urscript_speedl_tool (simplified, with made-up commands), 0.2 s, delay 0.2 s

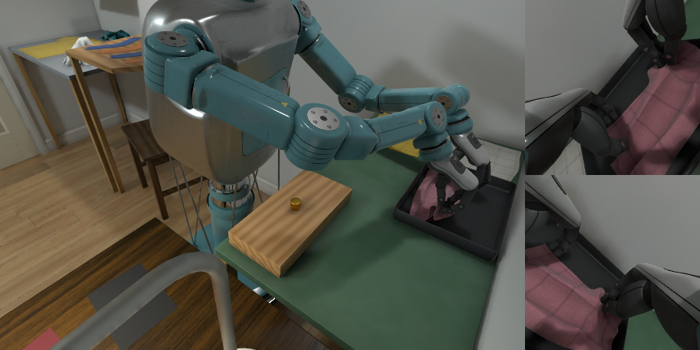R 430 499 540, 0 100 0, 77 0 -64, 0, tips 15 40 125, 25 48 125, 3 48 126. L 527 519 654, -1 100 2, -64 -2 77, 40, tips 15 -19 124, 21 -74 125, 5 -74 125. Base. Camera 552, 0 60 80, 100 1 0

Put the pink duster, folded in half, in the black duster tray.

right: speedl(in_tool([0.000, 0.000, 0.000, 0.00, 0.00, 0.00]), a=5)
right: rq_move(255)
right: set_thumb([0.000, 0.000, 0.000])
right: set_index([0.000, 0.000, 0.000])
right: set_middle([0.000, 0.000, 0.000])
left: speedl(in_tool([0.004, -0.002, 0.002, 0.00, 0.00, 0.00]), a=5)
left: rq_move(149)
left: set_thumb([0.000, 0.000, 0.000])
left: set_index([0.000, 0.000, 0.000])
left: set_middle([0.000, 0.000, 0.000])
set_base([0.000, 0.000, 0.00])
